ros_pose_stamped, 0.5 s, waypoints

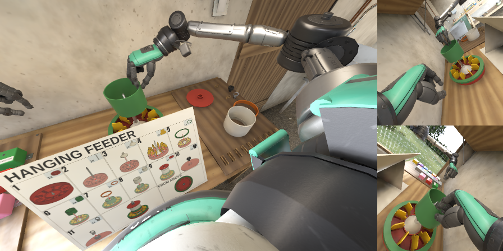R 503 -101 238, 6 32 -95, 11 94 33, 0, tips 15 39 124, 24 53 125, 3 51 125, -10 43 56, -22 42 51. L 558 230 239, 6 -33 -94, -16 93 -34, 5, tips 15 -33 125, 16 -61 126, 6 -44 75, -10 -40 66, -22 -39 60. Base. Head -31 50. Camera 89 -40 517, 50 -33 -80, -52 -85 3
right_pose: {position: {x: 0.5031, y: -0.1009, z: 0.2383}, orientation: {x: 0.061, y: 0.984, z: 0.165, w: 0.018}}
right_gripper: {position: 0.0000}
right_thumb: {thumb_x: 0.0155, thumb_y: 0.0390, thumb_z: 0.1236}
right_index: {index_x: 0.0237, index_y: 0.0526, index_z: 0.1250}
right_middle: {middle_x: 0.0031, middle_y: 0.0514, middle_z: 0.1251}
right_ring: {ring_x: -0.0098, ring_y: 0.0431, ring_z: 0.0556}
right_little: {little_x: -0.0219, little_y: 0.0416, little_z: 0.0507}
left_pose: {position: {x: 0.5580, y: 0.2301, z: 0.2393}, orientation: {x: -0.086, y: 0.981, z: -0.172, w: 0.016}}
left_gripper: {position: 0.0047}
left_thumb: {thumb_x: 0.0146, thumb_y: -0.0328, thumb_z: 0.1246}
left_index: {index_x: 0.0156, index_y: -0.0612, index_z: 0.1256}
left_middle: {middle_x: 0.0058, middle_y: -0.0437, middle_z: 0.0746}
left_ring: {ring_x: -0.0100, ring_y: -0.0401, ring_z: 0.0664}
left_little: {little_x: -0.0216, little_y: -0.0390, little_z: 0.0599}
base: {forward: 0.0000, left: 0.0000, turn_left: 0.000}
head: {pan: -0.549, tilt: 0.878}

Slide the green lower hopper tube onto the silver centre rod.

right_pose: {position: {x: 0.5050, y: -0.0967, z: 0.1661}, orientation: {x: 0.061, y: 0.984, z: 0.165, w: 0.020}}
right_thumb: {thumb_x: 0.0166, thumb_y: 0.0611, thumb_z: 0.1136}
right_index: {index_x: 0.0203, index_y: 0.0405, index_z: 0.1201}
right_middle: {middle_x: 0.0049, middle_y: 0.0391, middle_z: 0.1185}
right_ring: {ring_x: -0.0099, ring_y: 0.0434, ring_z: 0.0555}
right_little: {little_x: -0.0216, little_y: 0.0416, little_z: 0.0506}
left_pose: {position: {x: 0.5577, y: 0.2297, z: 0.2405}, orientation: {x: -0.087, y: 0.981, z: -0.172, w: 0.016}}
left_gripper: {position: 0.0035}
left_thumb: {thumb_x: 0.0147, thumb_y: -0.0329, thumb_z: 0.1244}
left_index: {index_x: 0.0152, index_y: -0.0615, index_z: 0.1253}
left_middle: {middle_x: 0.0064, middle_y: -0.0441, middle_z: 0.0742}
left_ring: {ring_x: -0.0097, ring_y: -0.0407, ring_z: 0.0666}
left_little: {little_x: -0.0215, little_y: -0.0390, little_z: 0.0599}
base: {forward: 0.0001, left: 0.0001, turn_left: 0.000}
